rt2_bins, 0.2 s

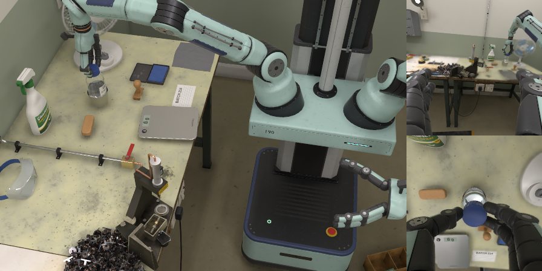R 102 -862 182, -2 0 -100, -100 -8 2, 35, tips 0 -31 176, 15 26 177, -15 28 178. L 584 55 287, -3 -100 -7, -99 2 14, 152, tips 0 92 177, 15 -91 178, -15 -91 178. Camera 1532 -130 1476, -66 -14 -73, -20 98 -1

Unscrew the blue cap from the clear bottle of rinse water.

0 121 127 128 129 118 128 220 128 128 128 128 128 128 128 128 128 128 128 128 128 128 128 0 128 128 128 128 128 128 128 128 128
